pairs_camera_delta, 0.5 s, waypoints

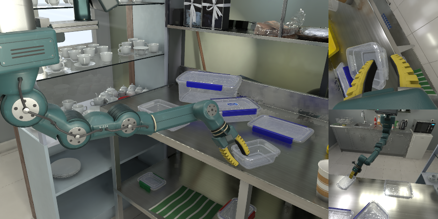R 284 181 1084, 59 77 26, -73 64 -23, 39. Base. Camera 612, 0 -92 -38

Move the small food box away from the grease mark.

position x=+0 y=+0 z=+0 grip=-39
